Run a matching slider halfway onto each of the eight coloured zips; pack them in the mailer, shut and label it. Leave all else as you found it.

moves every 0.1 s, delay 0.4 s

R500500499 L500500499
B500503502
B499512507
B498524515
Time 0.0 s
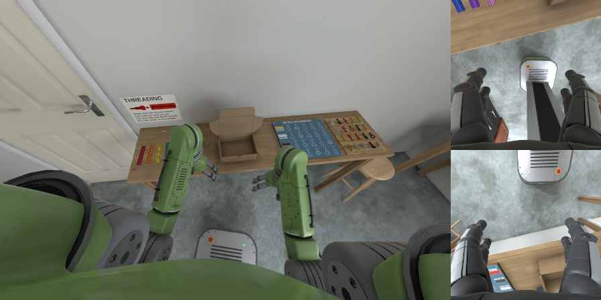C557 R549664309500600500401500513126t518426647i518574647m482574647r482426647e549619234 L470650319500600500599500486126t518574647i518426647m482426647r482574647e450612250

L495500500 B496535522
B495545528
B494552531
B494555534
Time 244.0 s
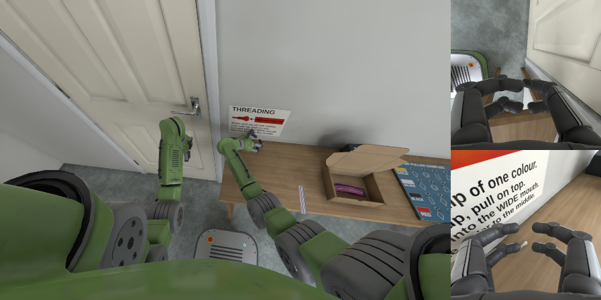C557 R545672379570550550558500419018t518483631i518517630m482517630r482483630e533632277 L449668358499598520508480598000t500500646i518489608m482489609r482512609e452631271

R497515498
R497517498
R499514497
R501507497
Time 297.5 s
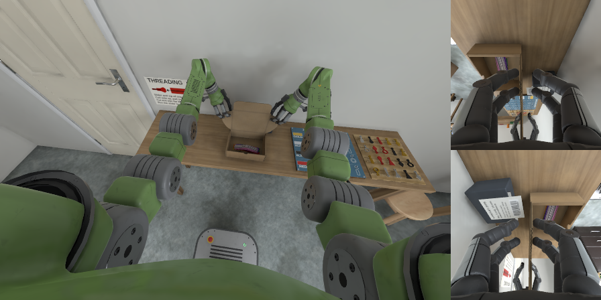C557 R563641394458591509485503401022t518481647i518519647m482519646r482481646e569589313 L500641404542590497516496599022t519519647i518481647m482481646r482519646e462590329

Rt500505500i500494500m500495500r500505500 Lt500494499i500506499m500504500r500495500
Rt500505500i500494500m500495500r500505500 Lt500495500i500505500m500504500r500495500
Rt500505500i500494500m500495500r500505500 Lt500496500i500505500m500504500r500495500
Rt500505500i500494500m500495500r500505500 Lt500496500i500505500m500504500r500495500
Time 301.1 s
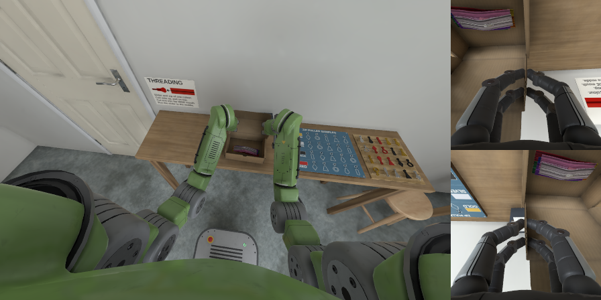C557 R552644372511574566401500516000t518493646i518507646m482507646r482494646e548638260 L504644379510574566401500514000t518506647i518493646m482492646r482506646e464638275

R497519478519499497500 L497517479519500497500
R497518481517499497500 L498516482517500497500
R498517484515500498500 L498515485515501497500
R498517487513500498500 L498515487514501498500
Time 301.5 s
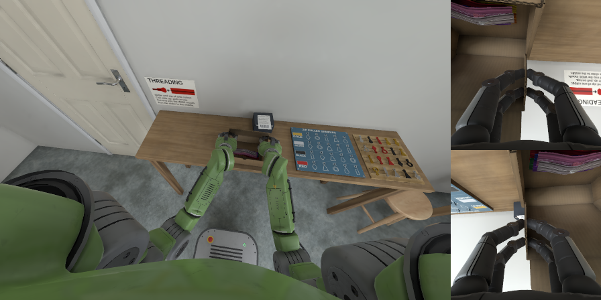C557 R550651360516547587402498519000t518493646i518507646m482507646r482494646e551643230 L502651367511547587401502512000t518506647i518493646m482492646r482505646e450644251

R497516489511499498500 L499514489512500498500t500484492i500520489r500484492
R497511493507499498500 L500508493507500498500
Rt500510495i500486494m500485493r500513494
Rt500504498i500495498m500495498r500505498
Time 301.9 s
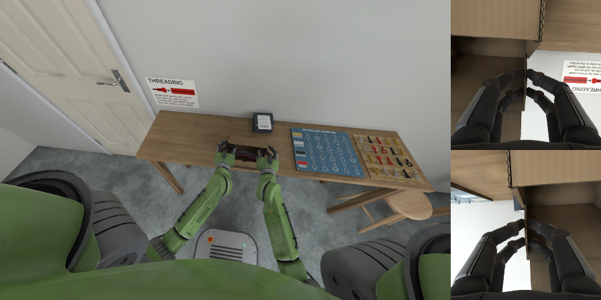C557 R549657353517524595402497519000t518493646i518507646m482508646r482494646e554643217 L501657360513524596401502513000t518506647i518493646m482492646r482505646e441645242

Rt500499500i500501500m500501500r500500499
Rt500499500i500501500m500502500r500499500
Rt500499500i500502500m500502500
Rt500498500i500502500m500503500r500499500
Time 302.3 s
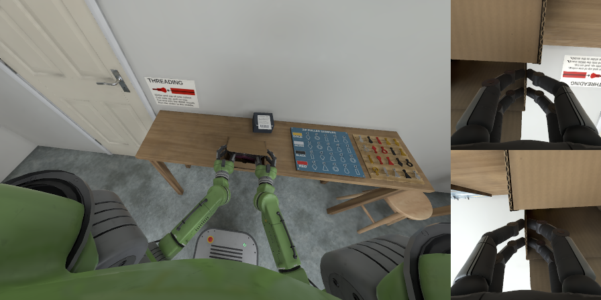C557 R549660350517516597402497518000t518493646i518507647m482507646r482493646e555642215 L501660358514516598401503513000t518506647i518493646m482492646r482506646e440645241

Rt500495499i500506500m500506500r500495499
Rt500495499i500506500m500505500r500494499
Rt500495499r500494500
Rt500498500r500497500
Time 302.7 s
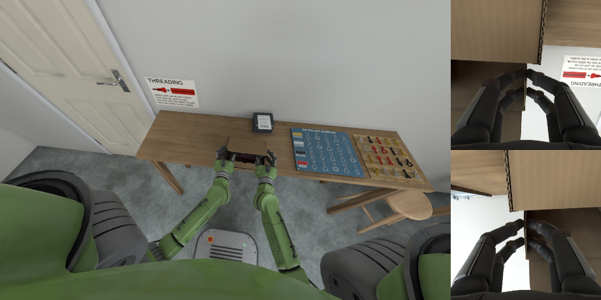C557 R548660350517516597402497518003t518490647i518509647m482509646r482491647e555642215 L501660358514516598401503513000t518506647i518493646m482492646r482506646e440645241

R500499498t500497500i500504499m500503500r500497500
R498497488t500495500i500506499m500506500r500494500
R496496478i500506500m500506500
R494494472
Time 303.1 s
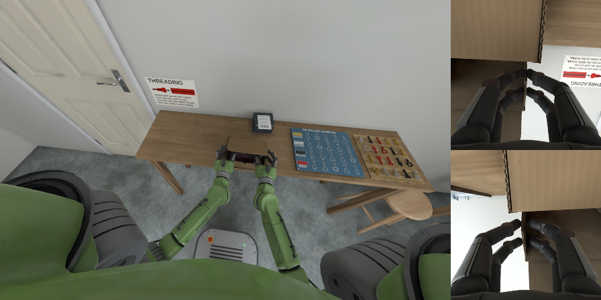C557 R548660350517516597402497518014t518484646i518514647m482514646r482485646e555642215 L501660358514516598401503513000t518506647i518493646m482492646r482506646e440645241

R493491471499499497500
R491486475494497486500
R489482480489495476500
R487479482487493471500
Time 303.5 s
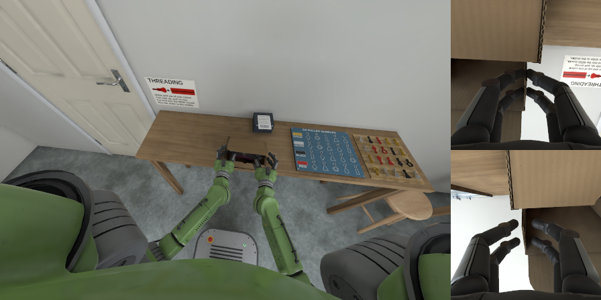C557 R547658342517516597402498518025t518479646i518520646m482520646r482479646e559640208 L501660358514516598401503513000t518506647i518493646m482492646r482506646e440645241

R486477482486491470500
R486476482486490470500 Lt500484491m500517492r500484492
R486476483486489469500
R486478487486488470500
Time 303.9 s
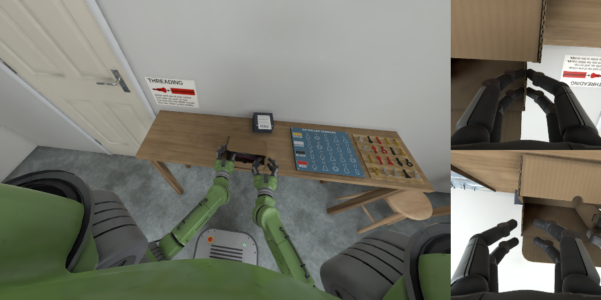C557 R543653334516523596403524511026t518479646i518521646m482521646r482479646e568636205 L501660358514516598401503513000t518506647i518493646m482492646r482506646e440645241

R485481492486487470500
R484485501486485471500
R483489509486484472500
R483494516487485473500
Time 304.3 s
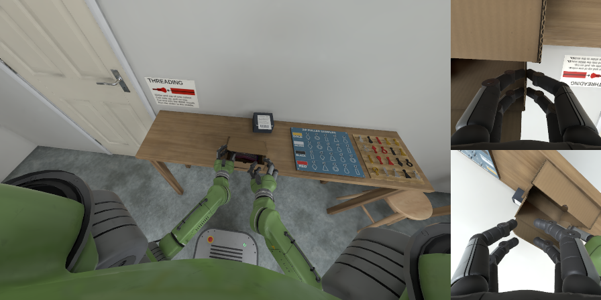C557 R537643326515536592425564487026t518479646i518521647m482521646r482479646e573634209 L501660358514516598401503513000t518506646i518493646m482492646r482505646e440645241

R484497520489485476500
R488498517491488482500
R492499511494492488500
L500500499
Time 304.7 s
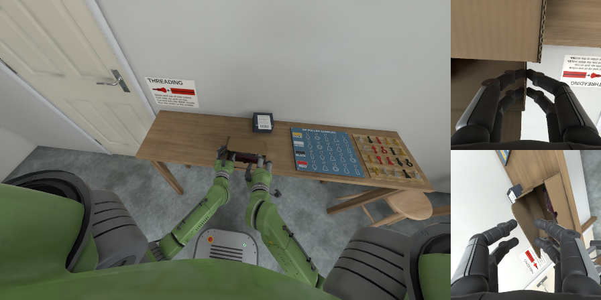C557 R530637327513549586463583458026t518479646i518521647m482521646r482479646e565637220 L501660358514516598401503513000t518506646i518493646m482492646r482505646e440645241

hold
R500499499500499500500
hold
R500500500500500500500
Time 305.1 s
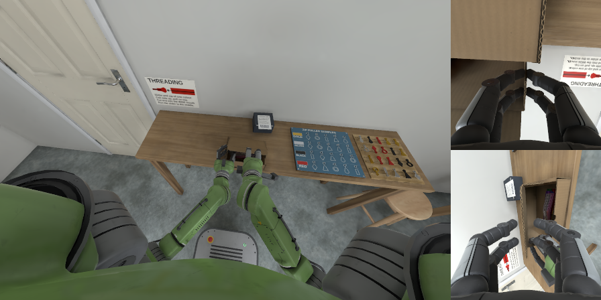C557 R525637333513556582491583445026t518479646i518521647m482521646r482479646e558637227 L501660358514516598401503513000t518506646i518493646m482492646r482505646e440645241

R500500501
R502503507
R504505512499500500500 Li500521489r500485493
R504507514
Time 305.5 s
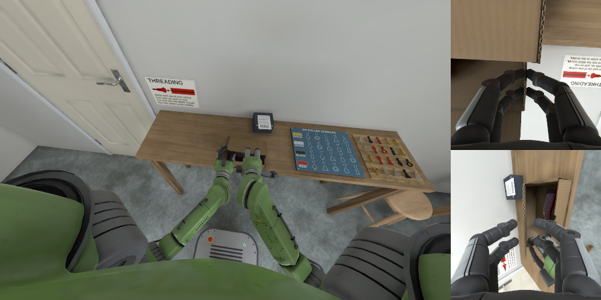C557 R525637334513556582492583445026t518479646i518521647m482521646r482479646e558637228 L501660358514516598401503513000t518506646i518493646m482492646r482505646e440645241

R503507513
R502507511
R501506509
R501504505
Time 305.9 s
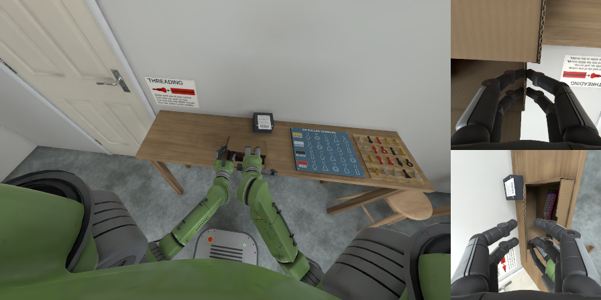C557 R526639337513557581492582444026t518479646i518521647m482521646r482479646e556638229 L501660358514516598401503513000t518506646i518493646m482492646r482505646e440645241

hold
hold
Rt500502500i500497500m500498500r500502500
Rt500504500i500495500m500495500r500504500
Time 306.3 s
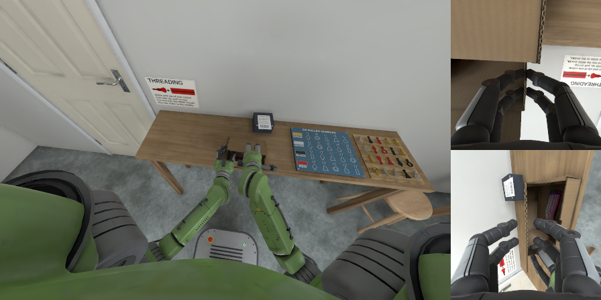C557 R527642342513557581492582444026t518479646i518521647m482521646r482479646e554639231 L501660358514516598401503513000t518506646i518493646m482492646r482505646e440645241

Rr500504500
Rt500504500i500495500m500495500r500504500
Rt500504500i500495500m500495500r500504500
Rt500504500i500495500m500495500r500504500
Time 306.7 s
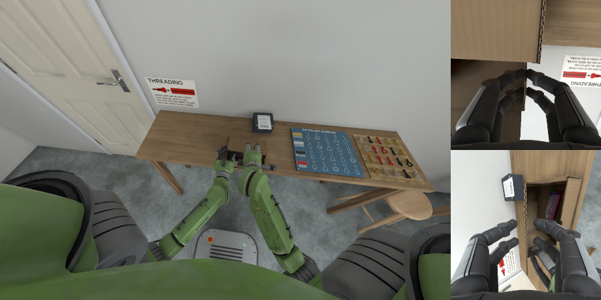C557 R527642342513557581491582444024t518480646i518520647m482520646r482480646e554639231 L501660358514516598401503513000t518506646i518493646m482492646r482505646e440645241

Rt500504500i500495500m500495500r500504500
Rt500504500i500495500m500495500r500504500
Rt500504500i500495500m500495500r500504500
Rt500504500i500495500m500495500r500504500
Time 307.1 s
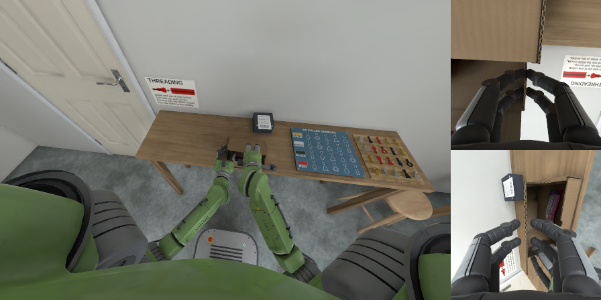C557 R527642342513557581491582444013t518485646i518514647m482514647r482484646e554639231 L501660358514516598401503513000t518506646i518493646m482492646r482505646e440645241

Rt500504500i500495500m500495500r500505500
Rt500502501i500499500m500499500
Rt500499500r500502500
Rt500508496i500486493m500487493r500511494
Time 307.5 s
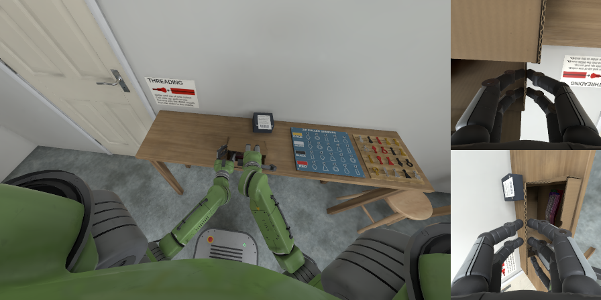C557 R527642342513557581491582444003t518490646i518509647m482509647r482489646e554639231 L501660358514516598401503513000t518506646i518493646m482492646r482505646e440645241

Rt500516491i500474485m500474485r500522487
Rt500522488i500467479m500468480r500530481
Ri500469480
hold
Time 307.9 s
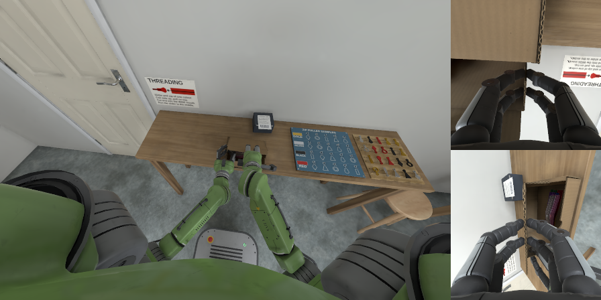C557 R527642342513557581491582444000t518492646i518506647m482507646r482492646e554639231 L501660358514516598401503513000t518506646i518493646m482492646r482505646e440645241

hold
hold
hold
R500499500
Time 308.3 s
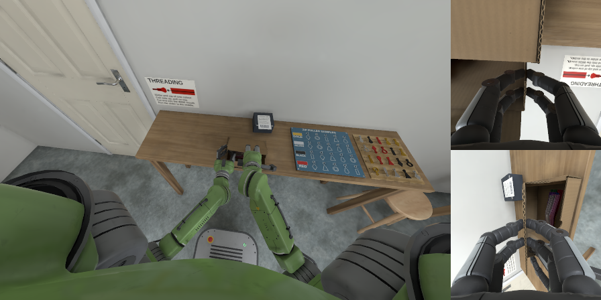C557 R527642342513557581492582444000t518493646i518505646m482506646r482493646e554639231 L501660358514516598401503513000t518506646i518493646m482492646r482505646e440645241

Li500522488r500486493
R500500500
hold
hold
Lt500487494i500517492m500513494r500489495
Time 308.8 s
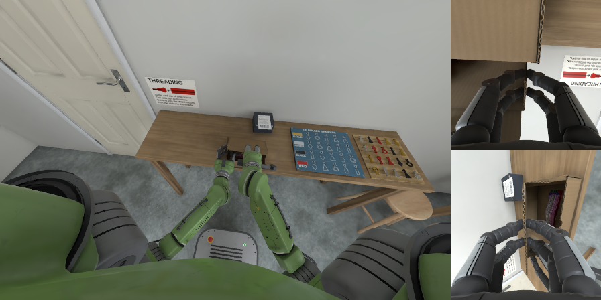C557 R527642343513557581492582444000t518493646i518505646m482506646r482493645e554639231 L501660358514516598401503513000t518506646i518493646m482492646r482505646e440645241

Lt500496498i500506497m500505498r500496498
Lt500501500i500499500m500499500r500501500
Lt500501500i500499500m500499500r500501500
Lt500501500i500498500m500499500r500502500
Lt500501500i500498500m500498500r500502500
Lt500505500i500495500m500495500r500507500
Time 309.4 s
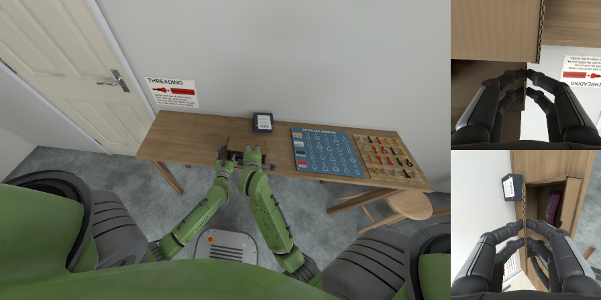C557 R527642343513557581492582444000t518493646i518505646m482506646r482493646e554639231 L501660358513516598401503513000t518507647i518492647m482490647r482506647e440645241

Lt500507499i500495500m500494500
Lm500497500
Lt500502500r500503500
L499499497t500502500i500497500m500499500r500503500
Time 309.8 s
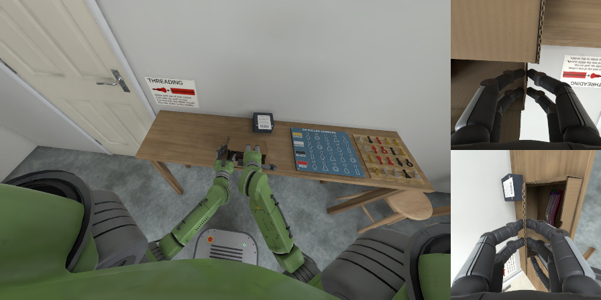C557 R527642343513557581491582444000t518493646i518505646m482505646r482493646e554639231 L501660358514516598401503513004t518510647i518490647m482489647r482508647e440645241

L498498488t500502500i500496500m500498500r500504500
L496496478r500503500
L493495473500501502500t500507500i500493500m500493500r500507500
L489495475499502506500t500512500i500488500m500488500r500512500
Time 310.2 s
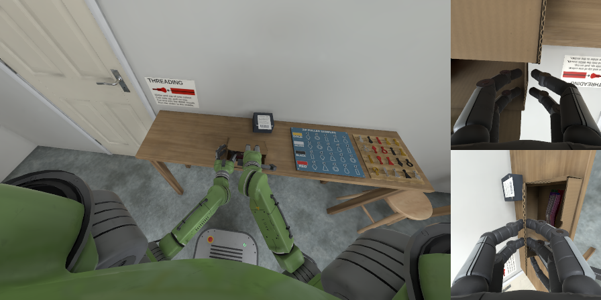C557 R527642343513557581491582444000t518493646i518505646m482505646r482493646e554639231 L501660358514516598401503513014t518516647i518486647m482484647r482514647e440645240

L480497486496504517500t500516500i500484500m500484500r500516500
L472499498494507527500t500517500i500482500m500482500r500518500
L472498506493509530500t500517500i500481500m500481500r500519500
L475498509493510531500t500512500
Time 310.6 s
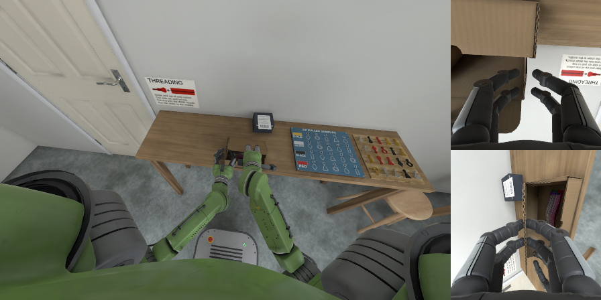C557 R527642343513557581491582444000t518493646i518505646m482505646r482493646e554639231 L499659349514517598401501514025t518521646i518480647m482480647r482520647e432642235

L481499514494512530500
L488499519494514529500
L495499526493516530500
L502499531493518530500
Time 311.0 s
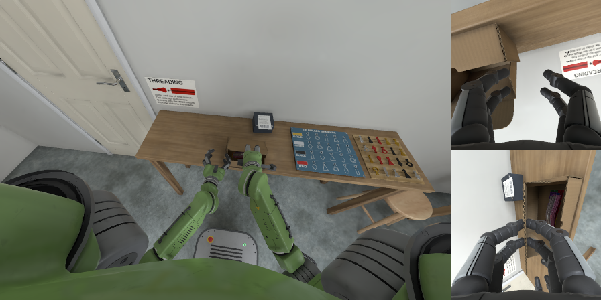C557 R527642343513557581492582444000t518493646i518505646m482505646r482493646e554639231 L488658348515531594410465526067t518542647i518459647m482459647r482541647e434639227

L505499534493519530500
L505499535493520530500
L505499535493522529500
L505499534493523527500
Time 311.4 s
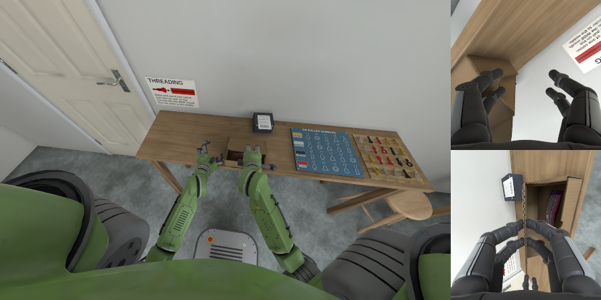C557 R527642343513557581492582444000t518493646i518505646m482505646r482493646e554639231 L483659358518548586441435548076t518546647i518454647m482454647r482546647e445641236

L507499531493524526500
L511499528494526525500
L516498524494527524500
L521498520493528522500
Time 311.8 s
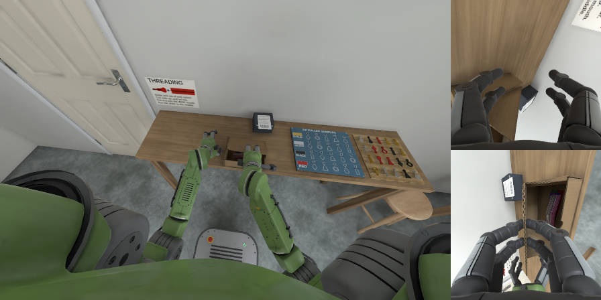C557 R527642343513557581492582444000t518493646i518505646m482505646r482493646e554639231 L485659373519564574491426566076t518546647i518454647m482454647r482546647e453641259

L527498515493529521500
L531498510494530519500
R500502498501500500500 L533498508494530517500
R499506495504500500500 L534498508494531516500
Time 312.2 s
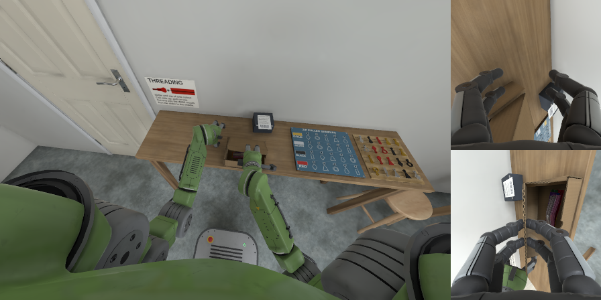C557 R527642343513557581492582444000t518493646i518505646m482505646r482493646e554639231 L493659386519580557550442564076t518546647i518454647m482454647r482546647e460634280

R499511492507500499500 L534498507494532515500
R499514491510500498500 L534498507494533513500
R499518490513500498500 L533499507494533511500
R499522489515500498500 L530501506494531509500
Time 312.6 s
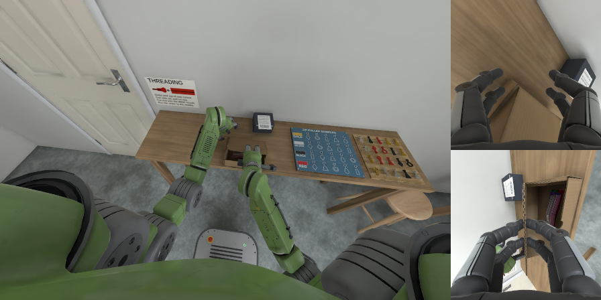C557 R527643342513556582492583445000t518493646i518505646m482505646r482493645e555639229 L505659389519589542583463541076t518546647i518454647m482454647r482546647e468624296

R499525489516500498500 L522509504495523506500
R498526490516500498500 L511521502498511502500
R497523491515499498500 L503528499
R497520493513499498500 L499528497
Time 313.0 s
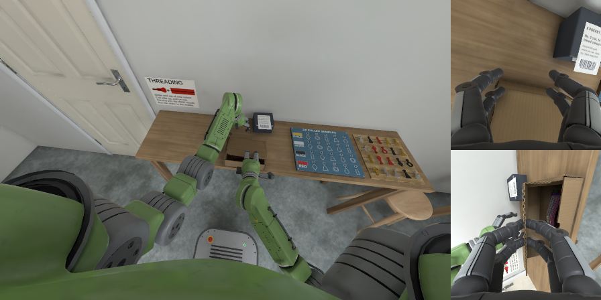C557 R527650338515538591494592462000t518493646i518505646m482505646r482493645e563639221 L521660393517596522598484492076t518546647i518454647m482454647r482546647e478609310

R498517495511500498500 L498521496
R498514496508500498500 L498512494
R499509497505499499500t500521488i500470481m500471482 L498505495500500500500
hold
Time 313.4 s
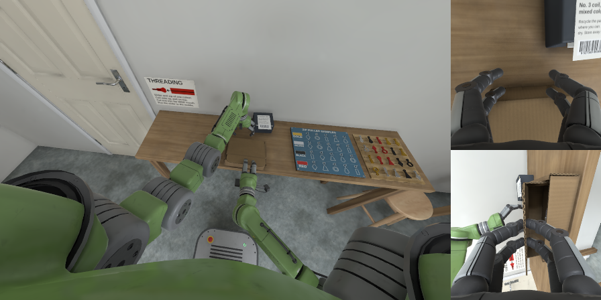C557 R526659335515519597497598481000t518493646i518505646m482505646r482493646e569640218 L524669393517597518597486482076t518546647i518454647m482454647r482546647e480609312

hold
hold
hold
hold
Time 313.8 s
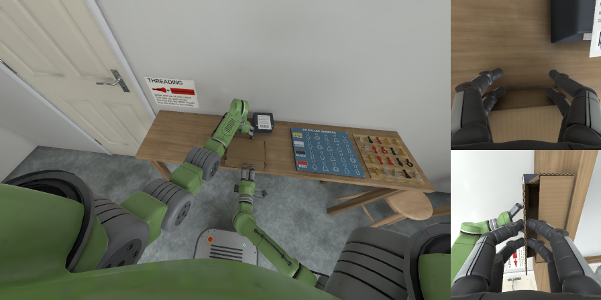C557 R526663334515509598499600491000t518493646i518505646m482505646r482493646e569640219 L524674391517597518597486482076t518546647i518454647m482454647r482546647e480611311

L500499500
hold
hold
R499499499 L499500499
R499494500501500500500
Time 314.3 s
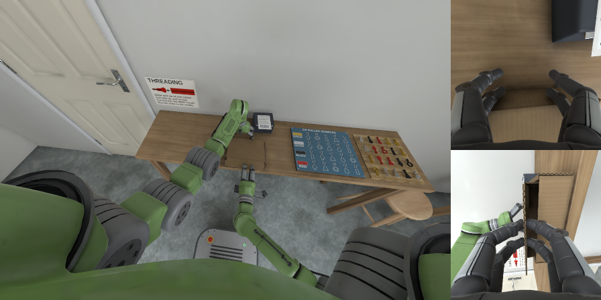C557 R526663334515509598499600491000t518493646i518505646m482505646r482493646e569640219 L524674391517597518597486482076t518546647i518454647m482454647r482546647e480611311

R499487502502500500500
R500478505
R501472508
R501470510502500500500
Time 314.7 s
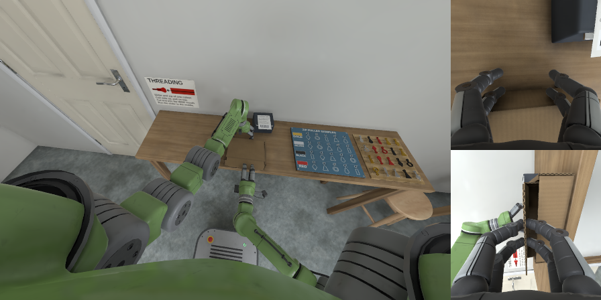C557 R526663334515509598499600491000t518493646i518505646m482505646r482493646e569640219 L524674392517597518597486482076t518546647i518454647m482454647r482546647e480611311

R501471512503500499500
R501474513503500499500
R501478513504500500500
R501484511507500499500 Lr500500499
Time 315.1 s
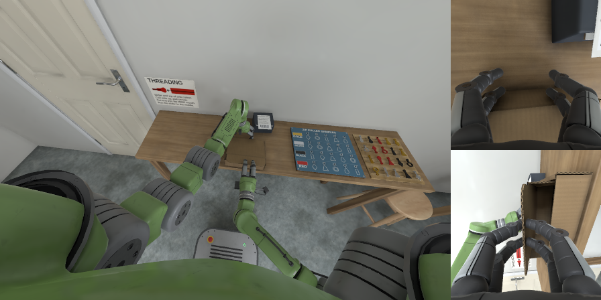C557 R526653337515507599499600493000t518492646i518505646m482505646r482492646e568640218 L524674392517597518597486482076t518546647i518454647m482454647r482546647e480611311

R501490509511501498500i500471482m500472483
R501498505514501498500 Lm500500499
R501503502516500498500
R500506501517500498500
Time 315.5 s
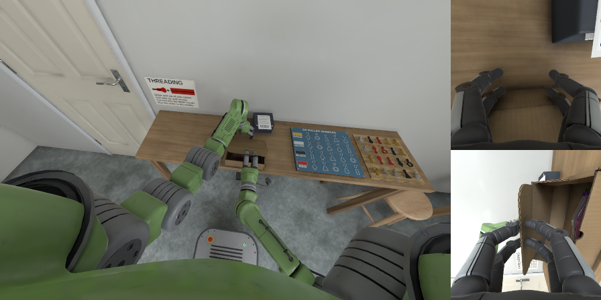C557 R527643343515503599499600497000t518491647i518505646m482505646r482491646e564641219 L524674392517597518597486483076t518546647i518454647m482454647r482546647e480610311

R499507501517500497500 Lm500499500
R499509501515500497500t500523486m500473484r500531480
R499511501513500498500
R499511501 Lm500499500r500501501
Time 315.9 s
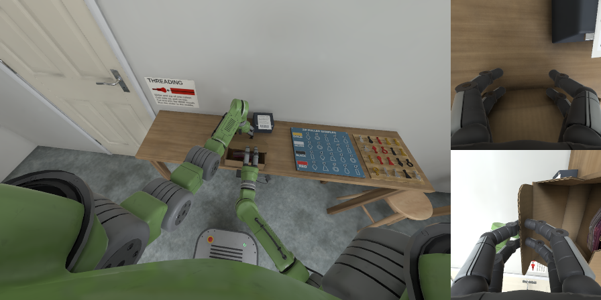C557 R528642345515483597502599517000t518491647i518505646m482505645r482491647e561643221 L524674392517597518598486483076t518546647i518454647m482455646r482546646e480610311

R500510501t500518490i500478488m500479489r500525486
R501511503499501500500t500506497i500493497m500493497r500509496
R501513505496501501500t500499500i500501500m500501500r500499500
R501513506493500501500t500498500i500502500m500502500r500499500
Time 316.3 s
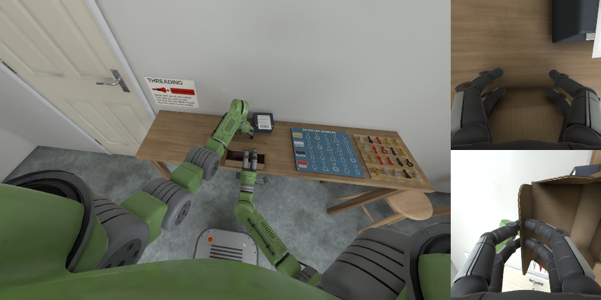C557 R527646345514463592505593536000t518491646i518504645m482504645r482491646e557645226 L524675392517597518598486483076t518546647i518454647m482454646r482545646e480610311

R501512506491500501500t500501500i500501500m500501500
R501511505489501501500t500501500i500501500m500501500r500501500
R501510504488501502500t500499500i500503500m500503500r500499500 Lr500501499
R501507504488500502500t500492499i500512499m500511499r500493499
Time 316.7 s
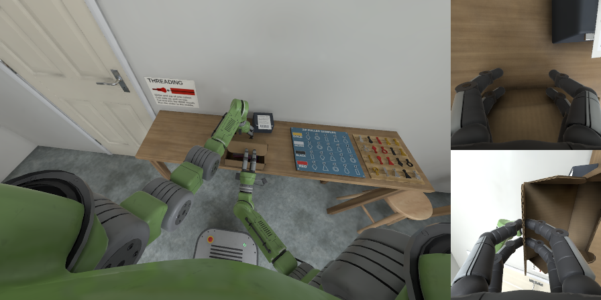C557 R528651347514467593505594532001t518489647i518506646m482506646r482489647e557645227 L524674392517597518598486483076t518546647i518454647m482454646r482546647e480610311

R501506504488500502500t500498499i500506499m500506500r500500499
R501505504488500502500t500495499i500510500m500510500r500497499
R501505503489500501500t500495499r500498499
R501504503491501501500t500495500i500504501 Lm500500501
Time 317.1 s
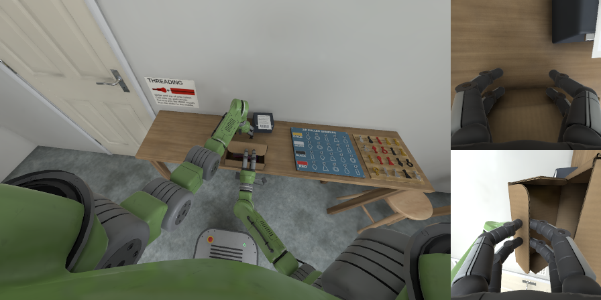C557 R528655349515482597502598517011t518484647i518511646m482511646r482483647e558645225 L524674392517597518598486483076t518546647i518454647m482454646r482546647e480610311

R500502502492501501500i500503500m500504500r500499498 Lr500502500
R500501500492500501500i500502500r500502499
R500500498491500501500t500498500i500505500m500504500r500500499
R500499494487501502500t500497500r500501500
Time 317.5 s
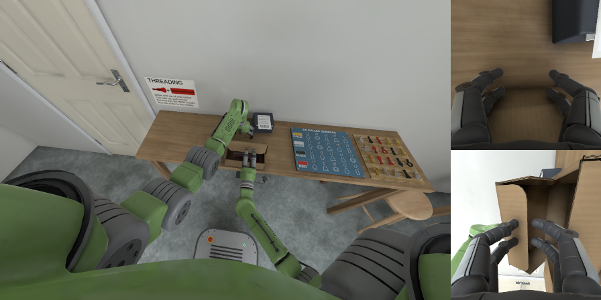C557 R528657350515495599501600505025t518479646i518520646m482519646r482476647e558644224 L524674392517597518598486483076t518546647i518454647m482454646r482546646e480610311

R499497491483501503500r500502500
R498492489479500503500 Lm500500499
R497486488476500503500t500497500i500504500m500504500r500500501
R496480482475500503500t500495500i500505500m500506500r500497500
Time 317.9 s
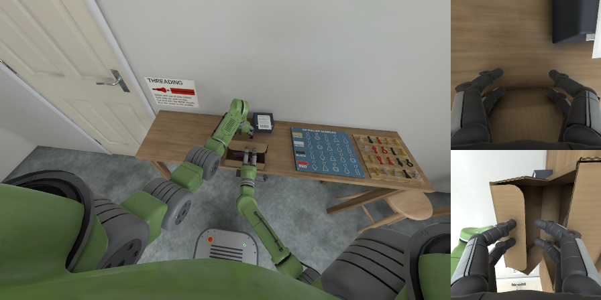C557 R529657349516510598498599490032t518476647i518524647m482524646r482472646e559643223 L524675392517597518598486483076t518546647i518454647m482454647r482546646e480610311

R495474476475499504500i500505500r500495501e492495512
R495471479474499504500e483497525
R495470490474499504500r500499500e473494540 Lr500499500e500503500
R497469509474499504500
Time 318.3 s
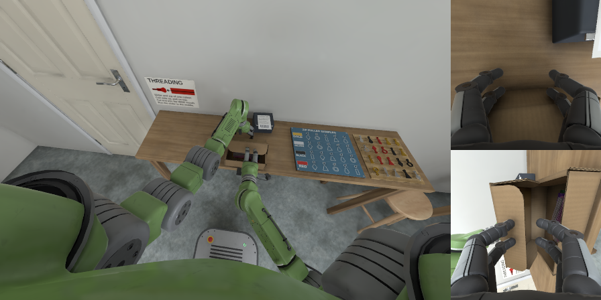C557 R528653345515538591494593463038t518473647i518527647m482526646r482473646e559640223 L524675392517597518598486483076t518546647i518454647m482454647r482547646e480610311

R501468526473499504500
R502468534474499504500
R503472534476499504500
R503485527477499504500
